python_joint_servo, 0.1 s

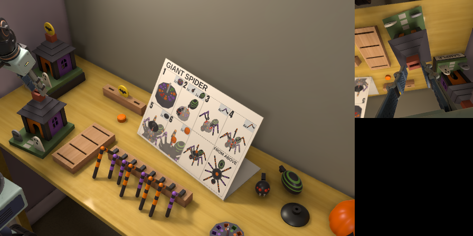R joints -55 -2 -29 132 -15 33 34, 399 143 205, 32 2 -95, -6 100 1, 38. Torso joints 337. Base. Camera -306 -869 1131, 61 40 -68, 55 -84 0
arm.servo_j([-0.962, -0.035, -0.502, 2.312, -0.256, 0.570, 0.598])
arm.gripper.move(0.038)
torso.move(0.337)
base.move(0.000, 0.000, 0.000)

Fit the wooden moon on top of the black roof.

arm.servo_j([-0.935, 0.000, -0.513, 2.237, -0.247, 0.624, 0.660])
arm.gripper.move(0.022)
